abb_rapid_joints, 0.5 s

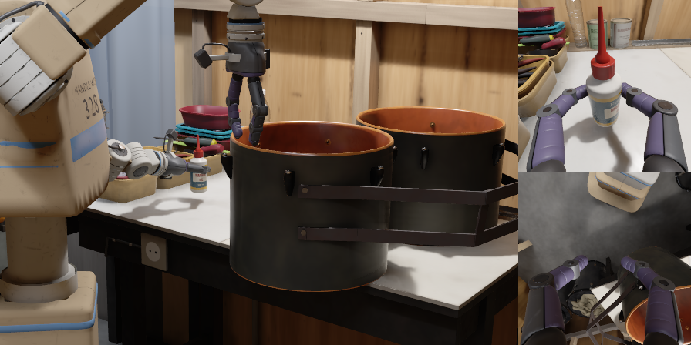R joints 132 -6 -106 88 -70 41 78, 345 -25 345, 1 -1 -100, -31 95 -1, 44, tips 0 -31 146, 0 30 147. L joints -19 30 27 75 11 -6 131, 323 760 91, 68 68 -26, 71 -71 0, 34, tips 0 25 145, 0 -25 145. Torso joints 519. Camera 170 -1391 628, 14 96 -25, 99 -14 1
T_ROB_R: MoveAbsJ [132.3,-5.9,-106.4,88.2,-70.3,41.0,77.6], vmax, fine, tool0;
T_ROB_R: g_MoveTo 44.2;
T_ROB_R: Set_thumb [0.0,-30.6,146.0];
T_ROB_R: Set_index [0.0,30.2,146.9];
T_ROB_L: MoveAbsJ [-19.4,30.5,27.4,75.4,10.9,-5.8,130.5], vmax, fine, tool0;
T_ROB_L: g_MoveTo 34.0;
T_ROB_L: Set_thumb [0.0,25.2,145.1];
T_ROB_L: Set_index [0.0,-25.4,145.4];
Set_torso [519.4];

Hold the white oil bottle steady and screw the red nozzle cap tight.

T_ROB_R: MoveAbsJ [132.4,-5.9,-106.3,88.2,-70.4,41.1,77.5], vmax, fine, tool0;
T_ROB_R: g_MoveTo 44.4;
T_ROB_R: Set_thumb [0.0,-30.7,145.9];
T_ROB_R: Set_index [0.0,30.4,146.8];
T_ROB_L: MoveAbsJ [-13.8,30.5,25.0,65.8,11.1,-0.5,129.3], vmax, fine, tool0;
T_ROB_L: g_MoveTo 19.2;
T_ROB_L: Set_thumb [0.0,-5.2,132.2];
T_ROB_L: Set_index [0.0,21.7,117.6];
